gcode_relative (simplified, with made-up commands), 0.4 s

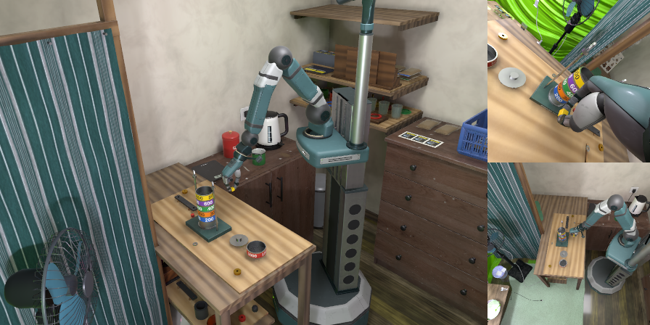R 497 143 180, -1 -7 -100, 93 37 -3, 3, tips 15 32 124, 16 57 125, 6 44 63. Base. Camera 659 1692 1116, -13 -88 -46, -98 17 -5

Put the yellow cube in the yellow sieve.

G91 G1 X67.2 Y20.8 Z50.2 A-1.2 B1.0 C0.8 S0.0
M100 (middle) 0.1 1.0 0.2
